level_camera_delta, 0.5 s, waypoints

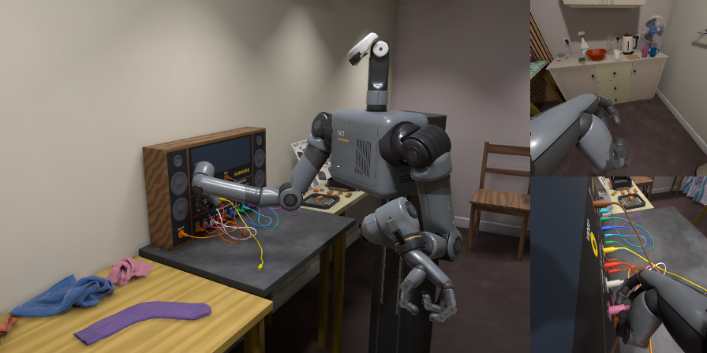R -276 572 1697, -58 77 26, 78 44 44, 0, tips 11 39 105, 25 57 110, 6 46 64, -14 42 57. L 312 490 756, -35 84 -42, -88 -14 46, 11, tips 18 -27 108, 26 -65 109, 6 -44 75, -13 -40 67. Base. Camera 702, 0 25 97, 100 1 0

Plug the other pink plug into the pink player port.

R501500499500499501500t507506497i499490493m500500504r500499504 L498500500500499500499t500500500i500500500m500500500r500500501 B500500501
